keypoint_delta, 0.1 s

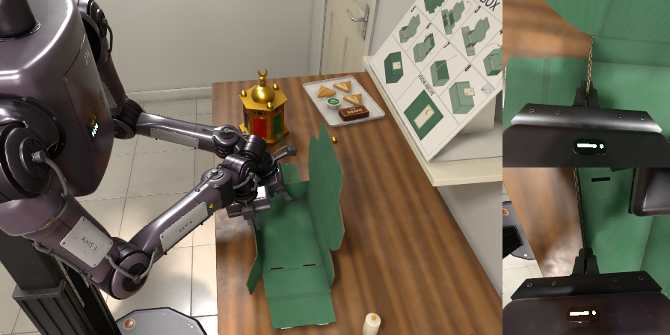R -21 888 747, 17 99 1, 98 -17 9, 3. L 75 913 878, 47 88 3, 8 -1 -100, 3. Base. Camera 1796, -2 67 74, 100 4 0

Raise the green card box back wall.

R500503516505499502496500500 L498512516501501495500500504 B500500500
